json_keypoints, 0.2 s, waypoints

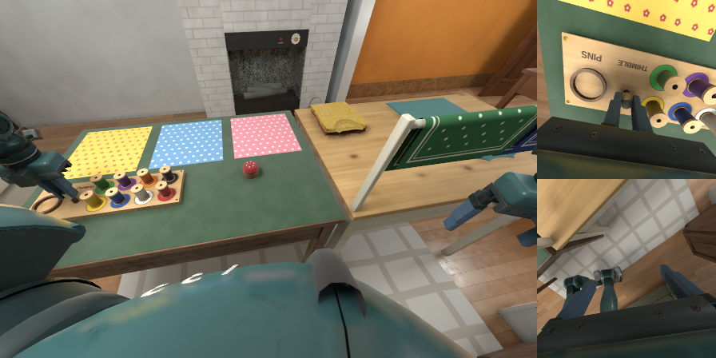R 369 -326 917, 0 0 -100, 0 -100 0, 110. L 272 624 834, 0 0 -100, 42 -91 0, 18. Base. Head 15 48. Camera 105 20 1242, 65 17 -74, 26 -97 0
{"right": {"points": [369.0, -326.4, 1036.7, 368.9, -261.4, 916.7, 369.0, -391.4, 916.7]}, "left": {"points": [271.8, 624.2, 953.7, 279.4, 606.8, 833.8, 263.6, 640.9, 833.7]}, "base": [0.0, 0.0, 0.000], "head": [0.261, 0.839]}

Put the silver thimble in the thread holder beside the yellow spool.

{"left": {"points": [271.6, 623.4, 945.6, 278.4, 608.6, 825.6, 264.4, 639.2, 825.7]}, "base": [-0.1, 0.1, 0.001]}
